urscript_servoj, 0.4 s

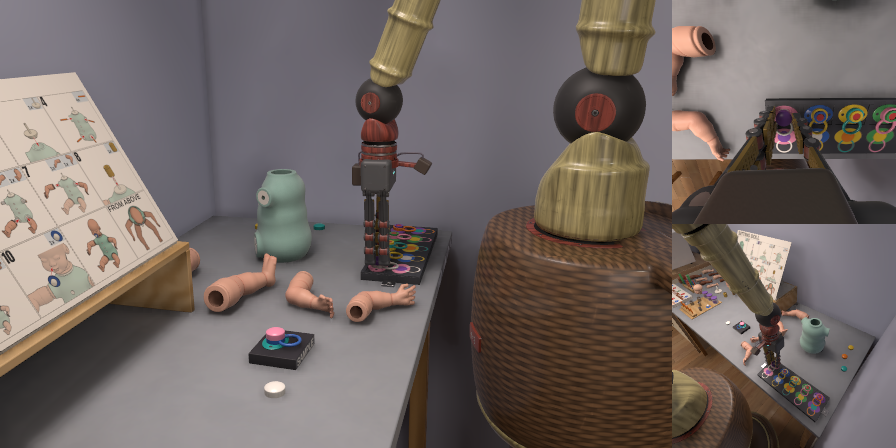R joints 28 -4 44 118 0 22 -14, 345 -166 48, -1 0 -100, -25 -97 0, 26. Torso joints 245. Base. Camera 460 936 437, -3 -96 -29, -100 4 -1
servoj([0.4905, -0.0689, 0.7723, 2.0515, 0.0070, 0.3910, -0.2398])
rq_move(205)
set_torso([0.245])
set_base([0.000, 0.000, 0.0000])

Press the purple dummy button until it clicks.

servoj([0.4906, -0.0654, 0.7749, 2.0501, 0.0065, 0.3875, -0.2394])
rq_move(178)
set_base([0.000, 0.000, -0.0001])
